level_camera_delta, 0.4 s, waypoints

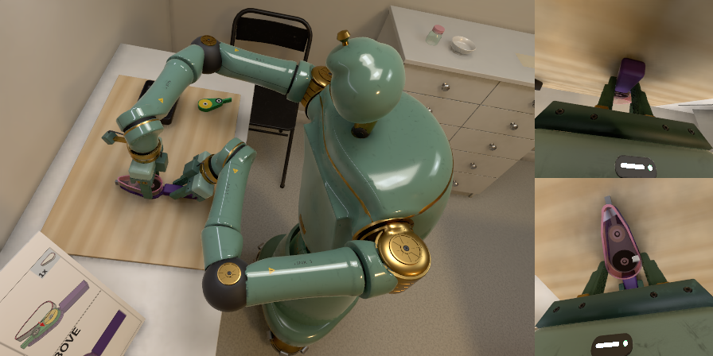R -174 751 510, 0 100 1, 6 -1 100, 57. L -111 763 508, -67 74 3, -5 0 -100, 27. Base. Camera 791, 13 79 59, 99 -16 0

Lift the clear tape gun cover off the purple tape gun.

R501489500500500500490 L500500500500500500473 B500500500
